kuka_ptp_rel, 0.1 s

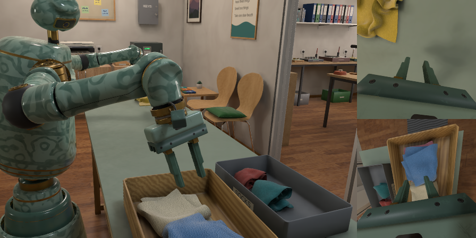R joints 111 101 -82 80 114 -106 95, 366 -722 182, 27 -19 -94, -96 -14 -25, 38. L joints 82 72 -60 89 116 -115 52, 524 501 121, 14 7 -99, 0 -100 -7, 34. Torso joints 246. Base. Camera 148 -1268 469, 32 91 -28, 95 -32 2

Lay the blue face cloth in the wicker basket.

R: PTP_REL {A1 -0.30, A2 -0.22, A3 0.18, A4 0.77, A5 0.42, A6 -0.87, A7 -2.02}
